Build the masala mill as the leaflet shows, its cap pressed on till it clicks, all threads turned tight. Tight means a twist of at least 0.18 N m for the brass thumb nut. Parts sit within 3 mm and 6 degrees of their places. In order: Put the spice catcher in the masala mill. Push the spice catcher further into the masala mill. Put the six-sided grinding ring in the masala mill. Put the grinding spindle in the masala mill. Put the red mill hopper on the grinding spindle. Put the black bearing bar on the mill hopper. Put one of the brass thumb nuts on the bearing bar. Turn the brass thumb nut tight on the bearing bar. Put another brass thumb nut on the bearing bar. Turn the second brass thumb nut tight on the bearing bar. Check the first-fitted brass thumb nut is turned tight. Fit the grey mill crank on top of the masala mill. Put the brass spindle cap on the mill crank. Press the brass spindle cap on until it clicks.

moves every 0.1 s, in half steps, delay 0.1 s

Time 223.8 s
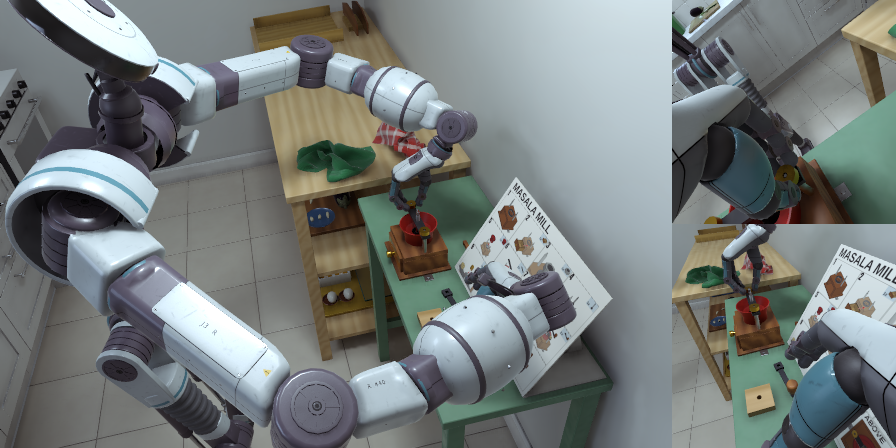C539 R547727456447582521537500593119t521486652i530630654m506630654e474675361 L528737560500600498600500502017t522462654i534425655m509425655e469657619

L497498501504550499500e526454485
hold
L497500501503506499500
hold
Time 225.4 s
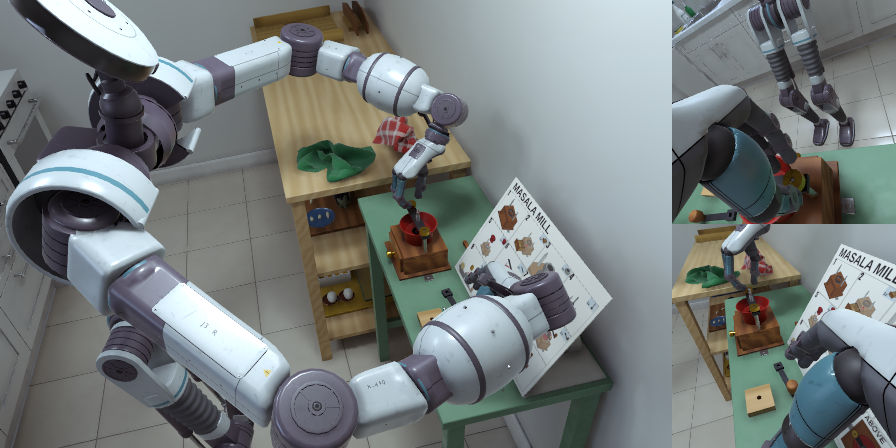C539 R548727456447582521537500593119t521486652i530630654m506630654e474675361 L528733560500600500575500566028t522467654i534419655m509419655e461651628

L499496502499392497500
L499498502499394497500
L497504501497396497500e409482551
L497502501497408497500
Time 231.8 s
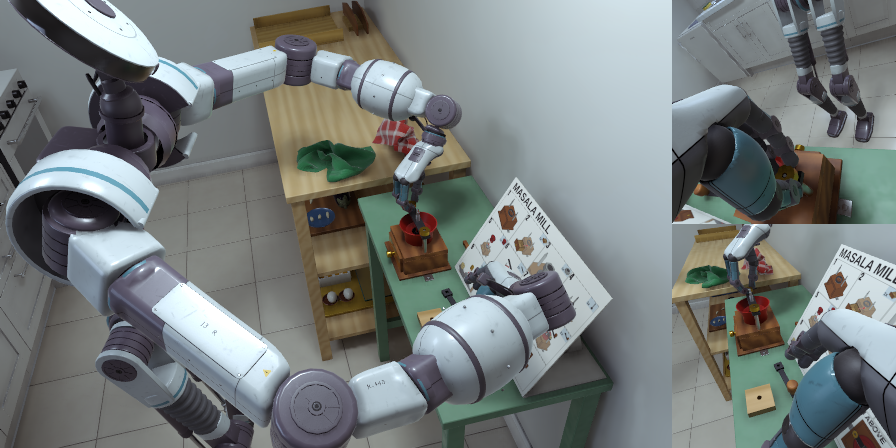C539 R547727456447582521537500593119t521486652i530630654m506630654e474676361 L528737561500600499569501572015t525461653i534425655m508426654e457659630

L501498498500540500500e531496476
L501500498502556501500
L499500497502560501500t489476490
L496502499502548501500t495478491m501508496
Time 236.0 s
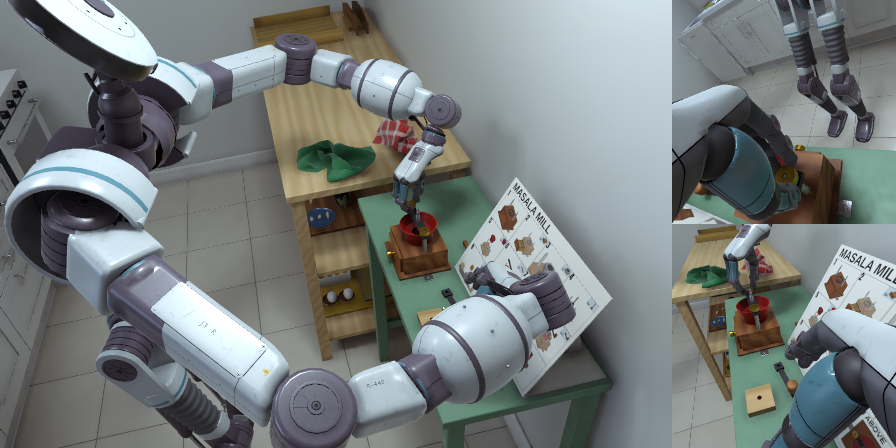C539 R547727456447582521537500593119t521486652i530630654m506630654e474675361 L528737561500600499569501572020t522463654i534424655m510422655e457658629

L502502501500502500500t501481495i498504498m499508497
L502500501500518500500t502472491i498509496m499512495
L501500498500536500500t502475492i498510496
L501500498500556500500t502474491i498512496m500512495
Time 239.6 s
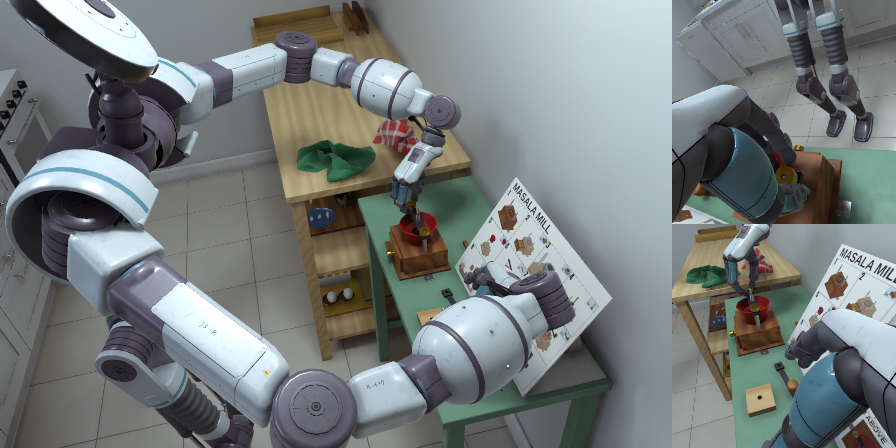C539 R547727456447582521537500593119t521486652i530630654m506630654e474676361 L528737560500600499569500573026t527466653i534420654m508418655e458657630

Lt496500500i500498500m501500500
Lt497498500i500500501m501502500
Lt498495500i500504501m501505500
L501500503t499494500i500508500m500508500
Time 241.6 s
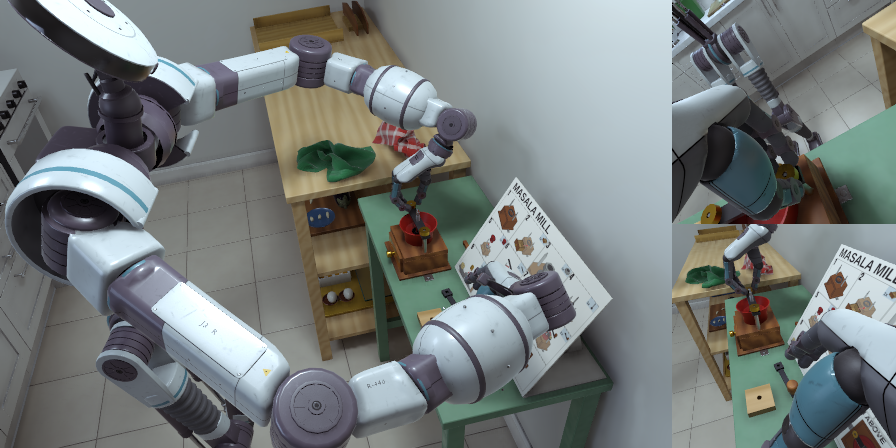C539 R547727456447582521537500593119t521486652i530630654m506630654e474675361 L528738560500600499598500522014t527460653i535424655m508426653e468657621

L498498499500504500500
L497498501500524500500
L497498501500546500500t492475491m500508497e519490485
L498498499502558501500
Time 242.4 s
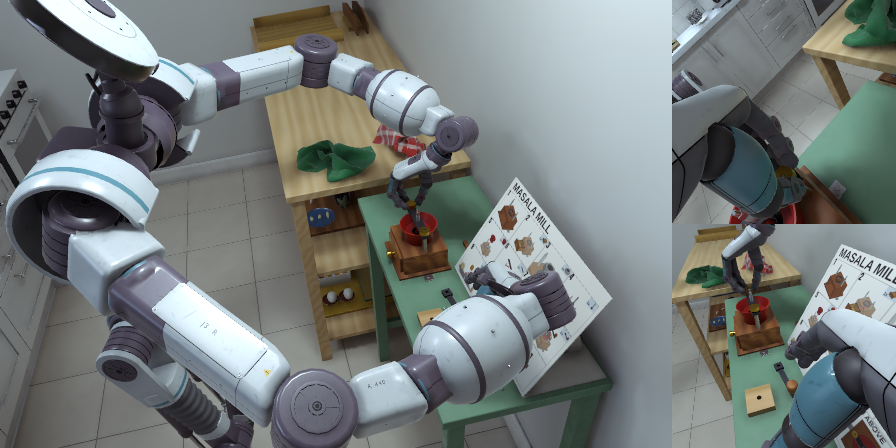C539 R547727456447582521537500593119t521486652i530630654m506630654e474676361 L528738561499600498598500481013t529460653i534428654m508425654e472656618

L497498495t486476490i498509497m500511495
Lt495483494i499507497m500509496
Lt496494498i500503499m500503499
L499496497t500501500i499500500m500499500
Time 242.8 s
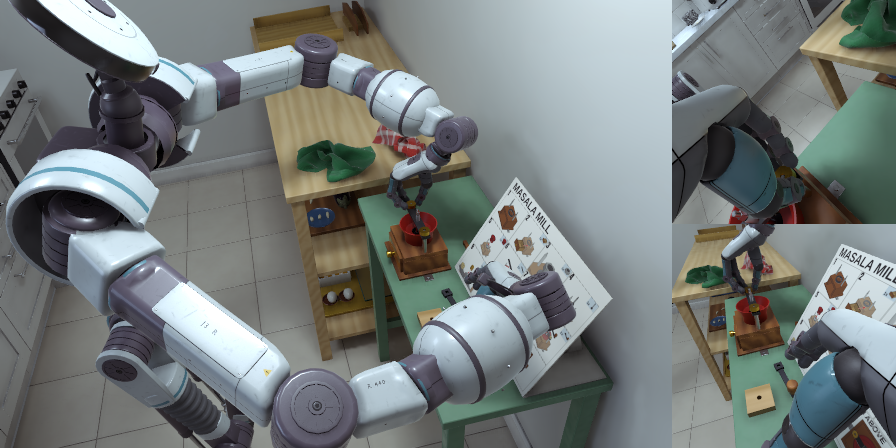C539 R547727456447582521537500593119t521486652i530630654m506630654e474676361 L528738561500600499598500481014t529460653i534427654m508424654e472656617

L500490500i500499500
L500484500t499500500m500499500
L500472500t499500500i500499500m500499500e503472503
L500468500t499502500i500497500m500497500e506458502
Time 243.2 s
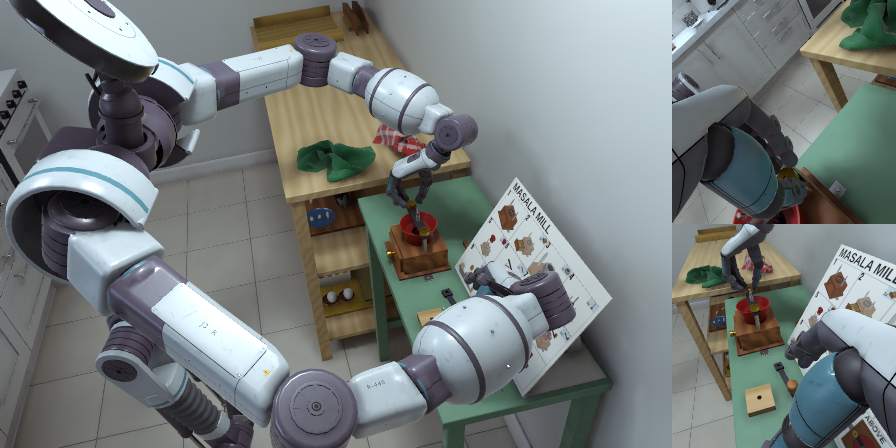C539 R547727456447582521537500593119t521486652i530630654m506630654e474676361 L528736561500600499598500480017t529461653i534426654m508423654e472655618

L502476501t497506500i500492500m500493500e504466499
Lt495506500i500492500
Lt495504500m501497500
Lt496502500m501499500
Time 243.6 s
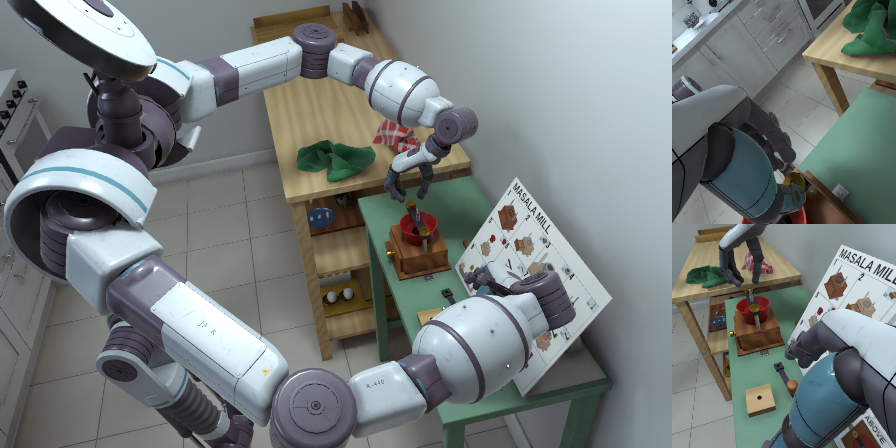C539 R547727456447582521537500593119t521486652i530630654m506630654e474675361 L528732561500600499598500480030t525467653i534418654m508416654e472649618

L503496499500498500500t497499500i500500501m501502500
L503486490500486500500t498496499m500501499
L502480480500474500500t500492498i500502499m500502499
L504478474500464500500t499500500i500501499m500501500
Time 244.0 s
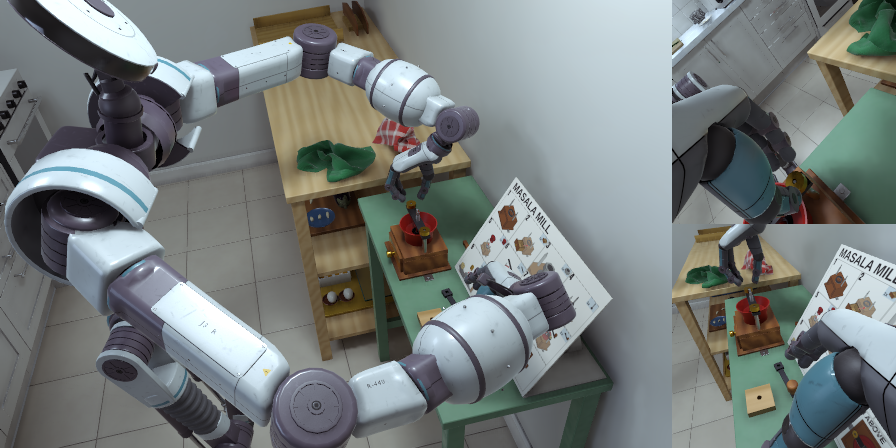C539 R547727456447582521537500593119t521486652i530630654m506630654e474675361 L528730560500600499599500486028t522465653i534417655m509417654e472649618

L505482470499462502500t500503501m500500501
L507488464499460502500i500500501
L508494461500460500500e505500497
L507498458498460499500e503500499
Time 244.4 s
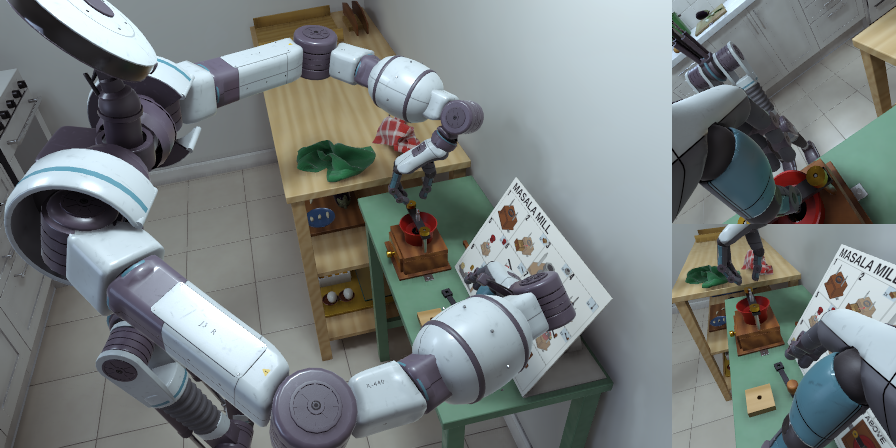C539 R547727456447582521537500593119t521486652i530630654m506630654e474675361 L529727553499600500599501513028t521466653i534418655m509418655e473650617

L507498458498462499500
L509498459498462499500
L509500459498462499500
L507502458498460499500
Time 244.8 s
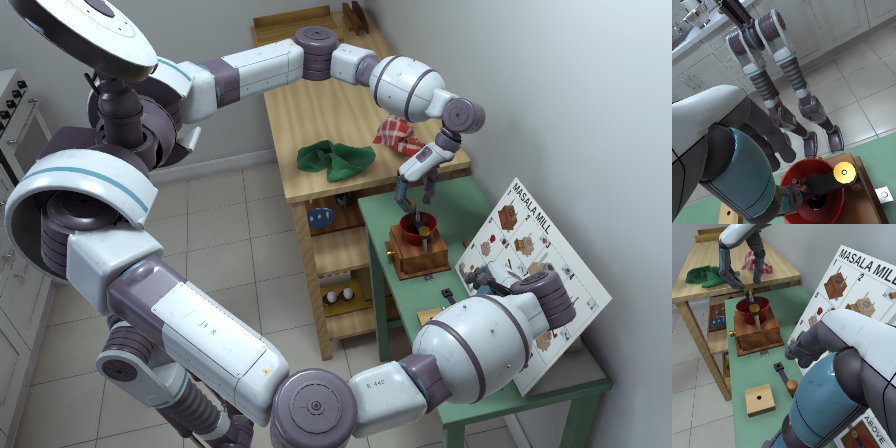C539 R547727456447582521537500593119t521486652i530630654m506630654e474675361 L531726545500600500592500540028t522466653i534418655m509418655e473650617

L507502458498460499500
L506506462498460499500e494502506
L505512464498462499500
L506524468498462499500
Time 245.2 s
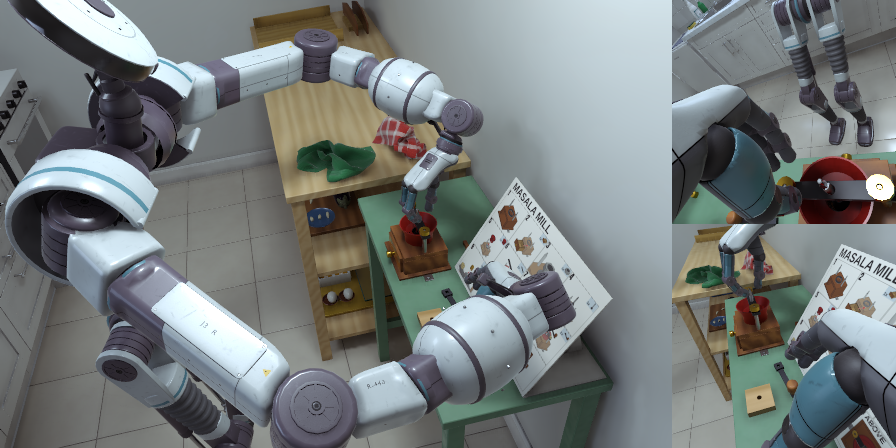C539 R547727456447582521537500593119t521486652i530630654m506630654e474675361 L532727537499600500577501564028t522466653i534418655m509418655e473652617

L506536473498464499500
L503548484500474500500
L502548494499486497500
L500534500e497508503
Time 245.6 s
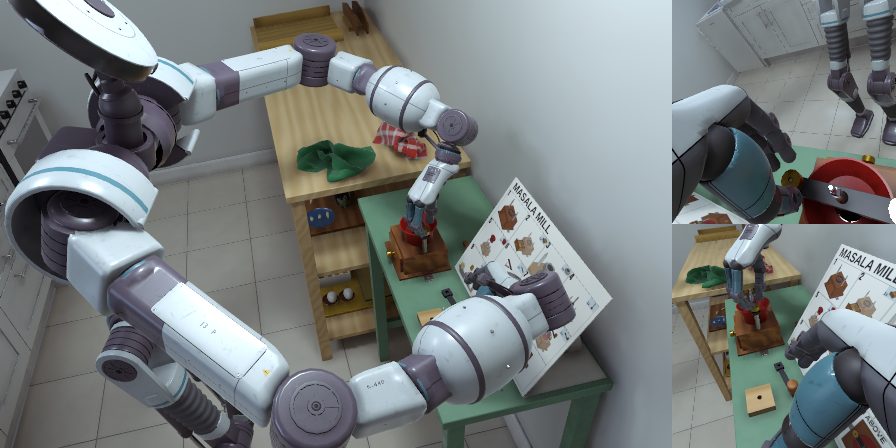C539 R547727456447582521537500593119t521486652i530630654m506630654e474676361 L533735532499600500562501579028t522466653i534418655m509418655e471655618

Le499498502
hold
L498498499500500500500
L498502499
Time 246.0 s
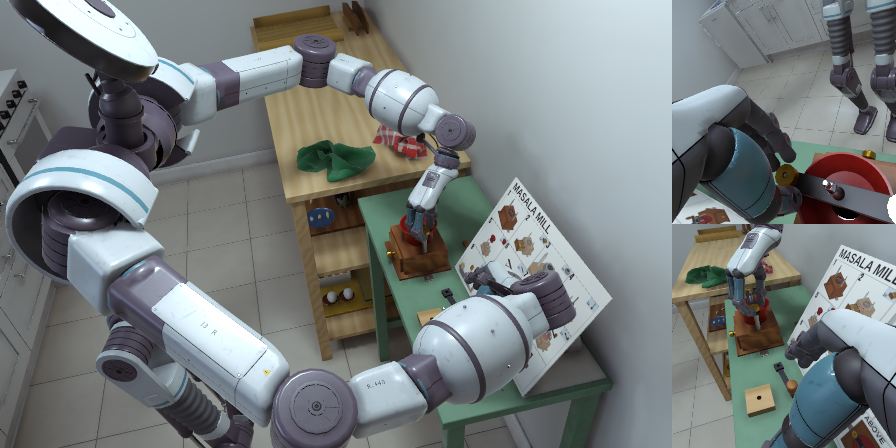C539 R547727456447582521537500593119t521486652i530630654m506630654e474675361 L533737532500600499561501579028t522466653i534418655m509418655e471656618

Lt500498500i500503500m500502500
Lt500494500i500506500m500505500
L500498500t500491500i500506500m500509500
Lt500498500i500506500m500505500
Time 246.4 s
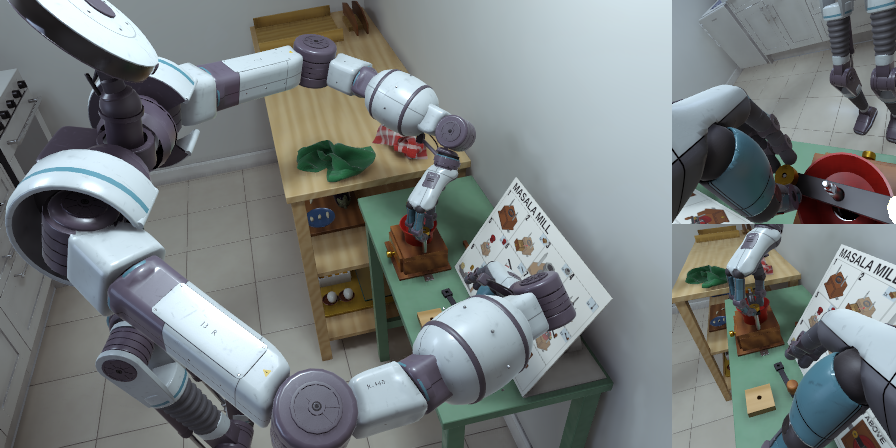C539 R547727456447582521537500593119t521486652i530630654m506630654e474676361 L533738532500600499561501579022t522464654i534422655m509421655e471656618

Lt500498499i500502499m500501499
Lt501488496i499505498m499504497
L500500500500502500500t502477493i498509497m499509496
L500498500500518500500t503471490i498513496m499512495
L500498500500536500500
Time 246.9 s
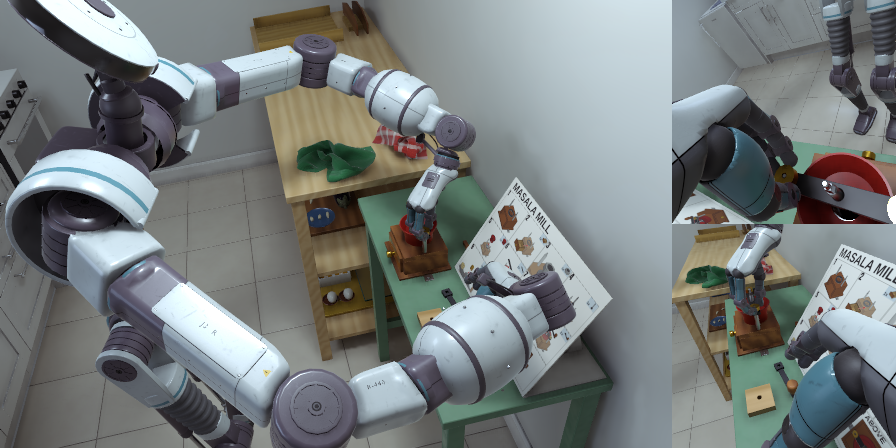C539 R547727456447582521537500593119t521486652i530630654m506630654e474676361 L533738532500600499561501579017t521462653i534424655m509424654e471656618

L499498497500556500500i498513495
L499498497502568501500e543496450
L498498499502564501500t500474491
L498496499502552501500
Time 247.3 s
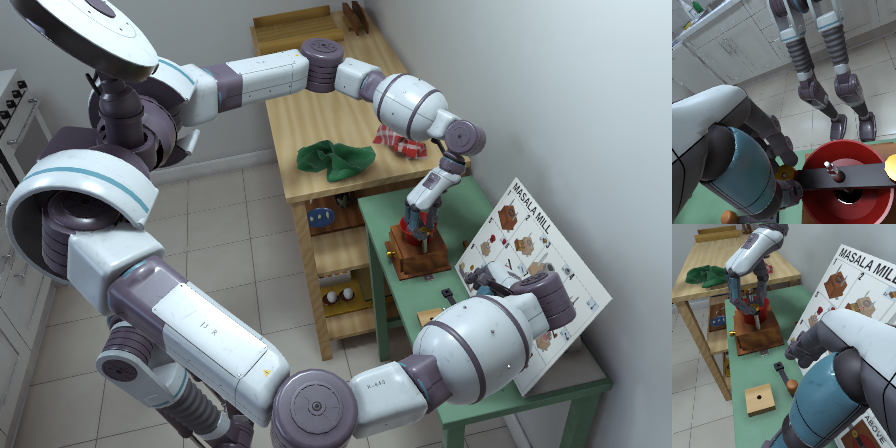C539 R547727456447582521537500593119t521486652i530630654m506630654e474676361 L533738532500600498584501554015t526461653i534425654m508426653e477657611

L498498499502530501500t495475491i498514495
L497498501
Lt491475491m501507497
L497498501500502500500
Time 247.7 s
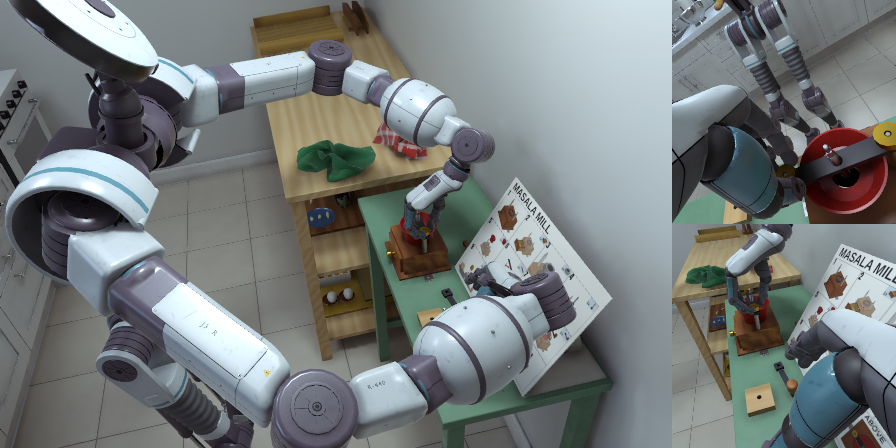C539 R547727456447582521537500593119t521486652i530630654m506630654e474675361 L534738531499600499595501533014t529460653i535425654m508427653e481657606

hold
L497498501500506500500t490475491
L497498501500524500500e512490487
L497498501500546500500t488475491
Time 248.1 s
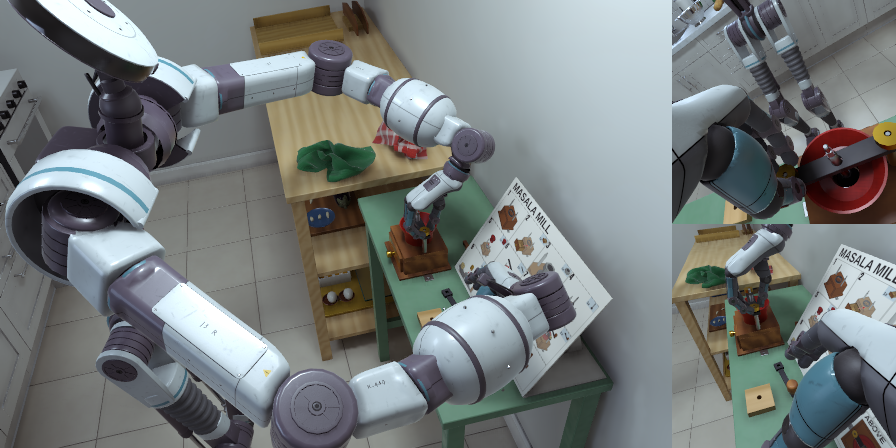C539 R547727456447582521537500593119t521486652i530630654m506630654e474675361 L534738531500600499595501532014t529460653i535425654m508427653e481657606

L497498501500560500500
L497498501503558499500
L499498497503538499500t487474490i497512496
L499498496502518501500i498508497m500512495
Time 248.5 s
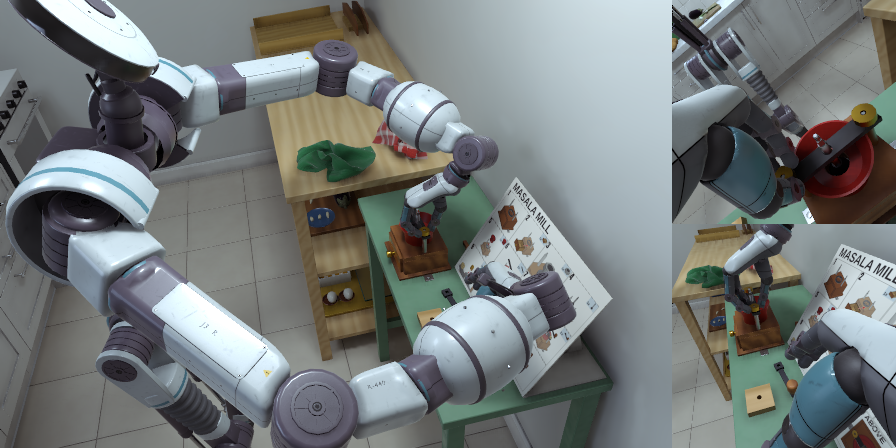C539 R547727456447582521537500593119t521486652i530630654m506630654e474676361 L533738532500600499600500498013t528460653i534428653m509424654e485655601

hold
hold
L497498497t496481494i498507498m500509497
L497496497t498494498i499503499m500503499
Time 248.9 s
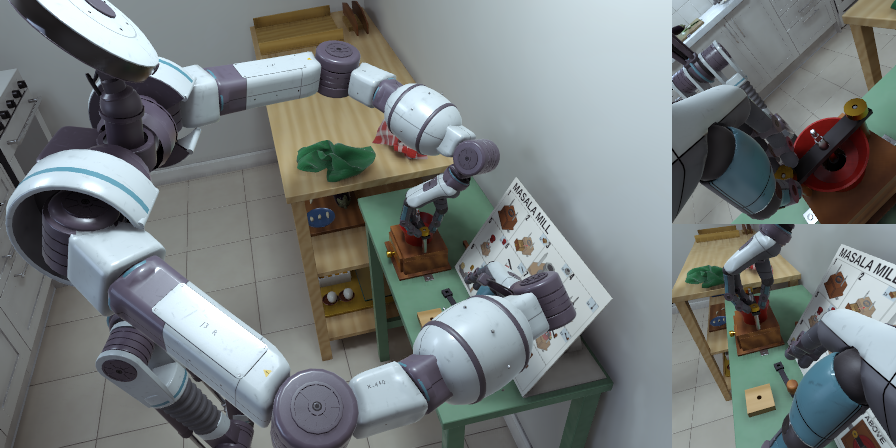C539 R547727456447582521537500593119t521486652i530630654m506630654e474676361 L534738532499600499600501491015t524460653i534426654m509424654e486655600

L497490497t502500500i500501500m500500499e501488503
L497482497t501500500i500500499m500499500e501484503
L499470497t500500499m500499500
L501466498i500499500m500499500
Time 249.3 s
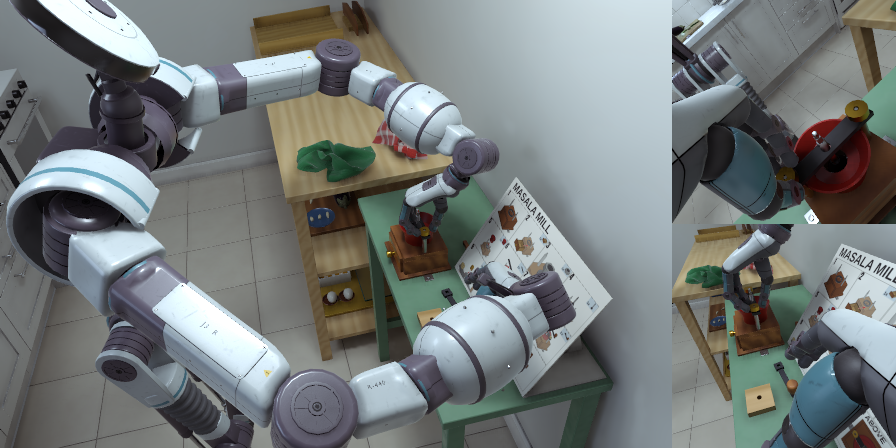C539 R547727456447582521537500593119t521486652i530630654m506630654e474676361 L533736532499600499600501490018t526463654i534426654m509423654e486654600

L499478502t498503500i500495501m500496500
Lt497507500i500491501m500493500
Lt497506500
Lt497504500i500495500
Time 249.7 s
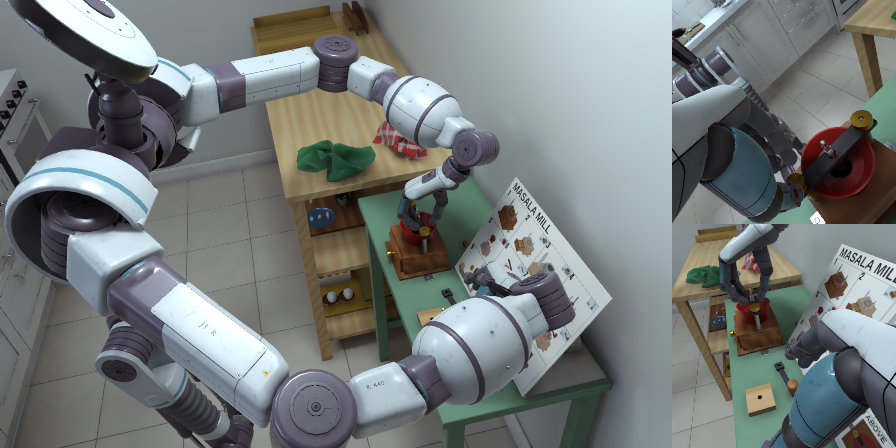C539 R547727456447582521537500593119t521486652i530630654m506630654e474676361 L533731532499600499600501490024t525465653i534421654m509419654e486652600

R496500501500502500500 L501498496498498499500t498501500
R476506509500512500500 L505486485496484499500t499503500i500496500m500497500
R455512517500524500500 L511474472494470500500t499503500
R436516524500534500500 L519472452490456499500e499498502
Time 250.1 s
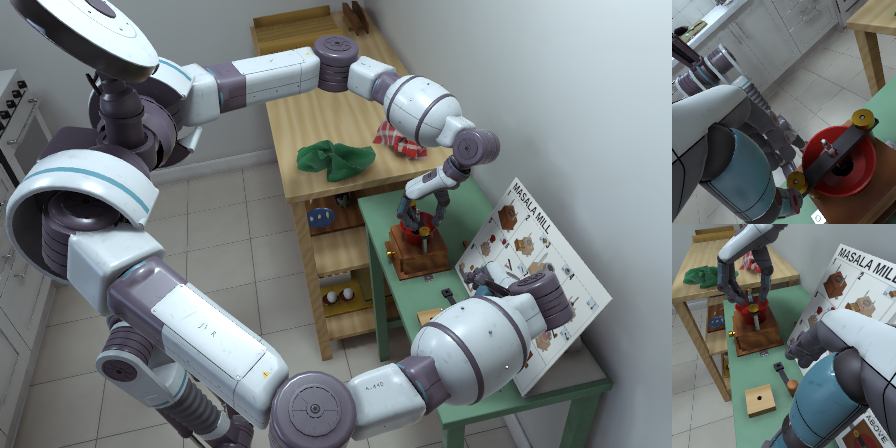C539 R546728457447582523540500592119t521486652i530630654m506630654e473676359 L534731531500600498600500494033t522469653i534416654m509415654e486652601

R428518528500538500500 L525480434487446496500e498504499
R423520531502540501500 L528492423487440494500e498512499
R423520533503540499500 L529498421485440493500e495516503
R423522533503540499500 L528510423485440493500e492522506
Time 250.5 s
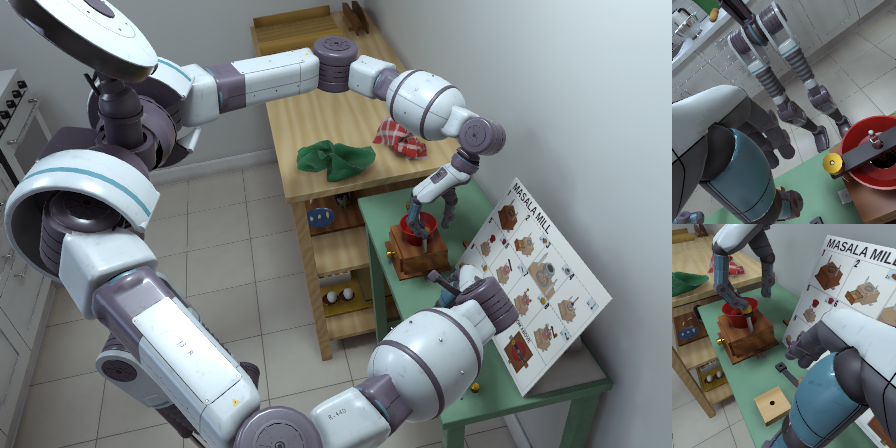C539 R533731463454582534561501579119t521486652i530630654m506630654e460677346 L539726518504600492596499529038t521471653i534413654m509413654e486652600

R423520533500540500500 L527514427486440491500e488522513
R426518529500538500500 L524522436487442490500e484524518
R428520530502536501500 L517536445487444490500e481526521
R430516530502536501500 L515544452488446490500
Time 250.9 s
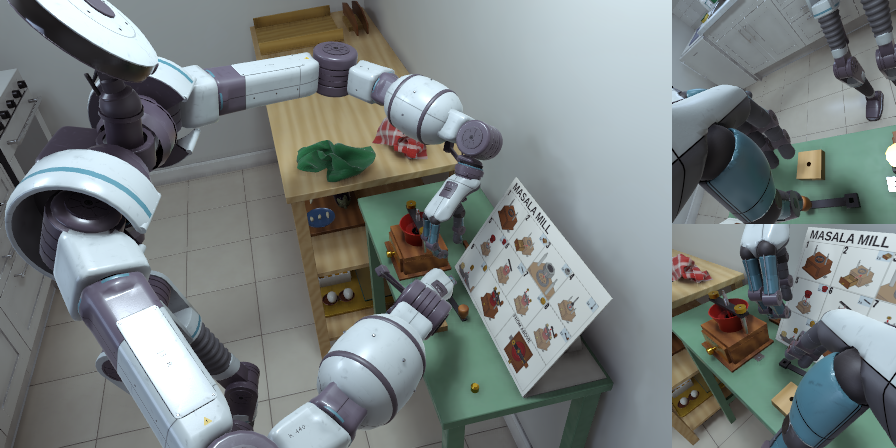C539 R518735470466582546581501559119t521486652i530630654m506630654e450674337 L544729503513598487575499566038t521471653i534413654m509413654e485656601

R432514531500534500500 L511552457489448488500
R430520530500536500500 L507566464492448487500
R429520532501538498500 L508574469492444485500e479522521
R432518531501536498500 L507570471492448487500e488514513
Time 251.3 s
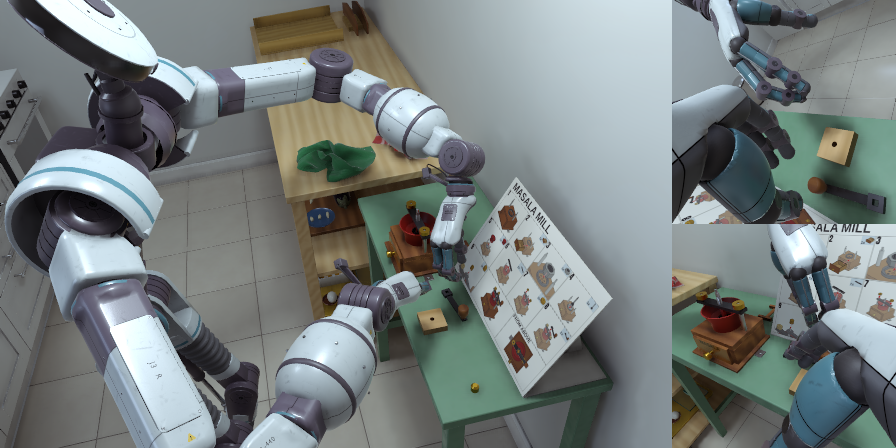C539 R504739476478582553593501538119t521486652i530630654m506630654e442681334 L548739494524597489546499589038t521471653i534413654m509413654e481662605

R441514528501532498500 L503558476493460489500
R461510519500524500500 L501538484494474492500
L500518492
hold
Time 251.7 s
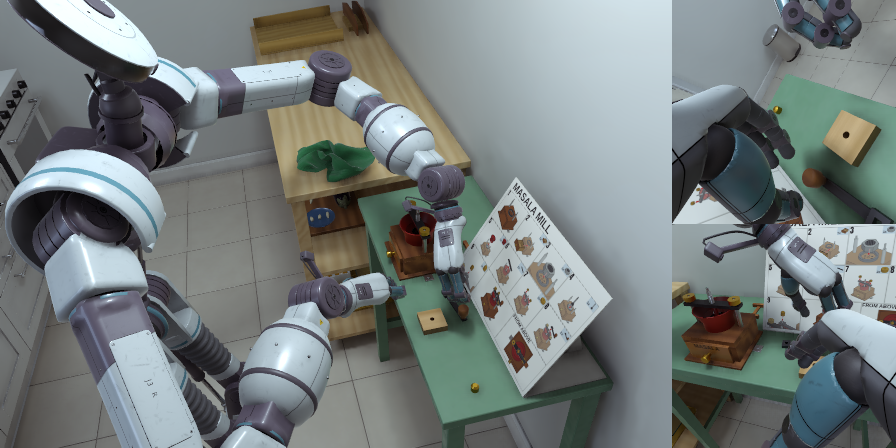C539 R493742482491581557599500516119t521486652i530630654m506630654e432696337 L549750490532594494518501598038t521471653i534413654m509413654e480664606

hold
R500502500
hold
hold
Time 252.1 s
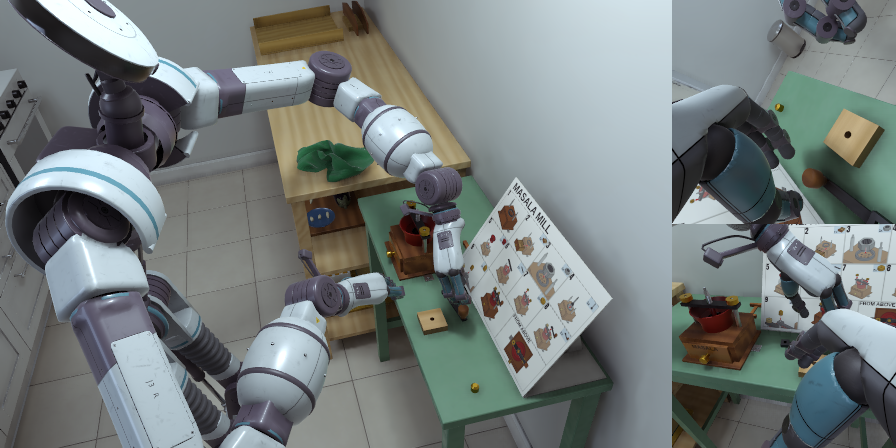C539 R492742482491582557599500515119t521486652i530630654m506630654e432697337 L549751489533594493517501599038t521471653i534413654m509413654e479664606

hold
hold
R500500500 L499520497
L498540493
L497558491
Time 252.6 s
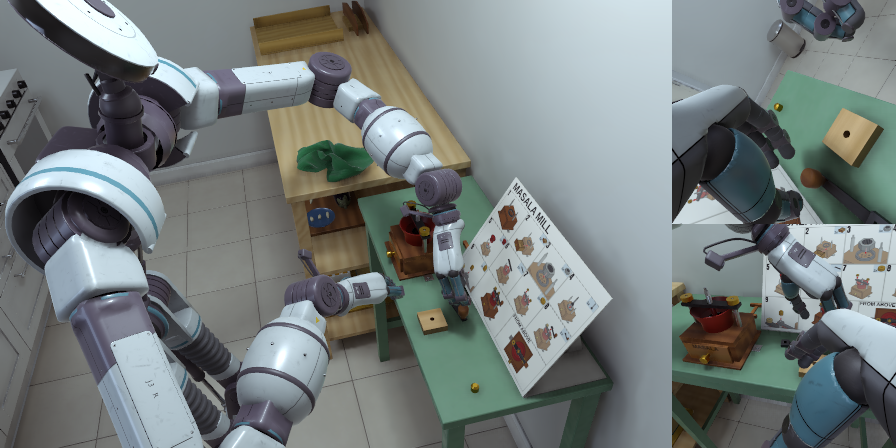C539 R492742482491582557599500515119t521486652i530630654m506630654e432697337 L549753489533594493517501599038t521471653i534413654m509413654e479665606

R500500500 L502558488e507526479
L505554491
L508540494
L506522500
